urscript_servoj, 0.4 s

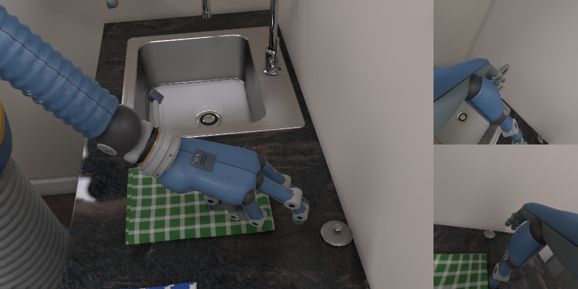R joints 136 20 -1 102 14 24 -10, 833 -447 1045, 34 8 -94, 87 -41 28, 154, tips 26 -18 196, 41 167 199, 11 168 200, -19 64 107. L joints 140 33 47 143 30 71 20, 630 76 1268, 63 -67 -39, -73 -69 2, 154, tips 26 17 196, 37 -167 199, 7 -168 200, -22 -169 194. Torso joints 318. Camera 744 -1052 1789, 3 73 -69, 100 -8 -5
servoj([2.3698, 0.3495, -0.0209, 1.7790, 0.2494, 0.4226, -0.1802]) # right
rq_move(0) # right
set_thumb([0.026, -0.018, 0.196]) # right
set_index([0.041, 0.167, 0.199]) # right
set_middle([0.011, 0.168, 0.200]) # right
set_ring([-0.019, 0.064, 0.107]) # right
servoj([2.4433, 0.5752, 0.8219, 2.4969, 0.5250, 1.2391, 0.3458]) # left
rq_move(0) # left
set_thumb([0.026, 0.017, 0.196]) # left
set_index([0.037, -0.167, 0.199]) # left
set_middle([0.007, -0.168, 0.200]) # left
set_ring([-0.022, -0.169, 0.194]) # left
set_torso([0.318])

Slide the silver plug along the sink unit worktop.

servoj([2.2446, 0.2734, -0.0559, 1.5634, 0.1853, 0.2341, -0.2728]) # right
set_thumb([0.026, -0.017, 0.196]) # right
set_middle([0.010, 0.168, 0.200]) # right
set_ring([-0.018, 0.064, 0.107]) # right
servoj([2.4439, 0.5774, 0.8216, 2.4988, 0.5225, 1.2381, 0.3458]) # left
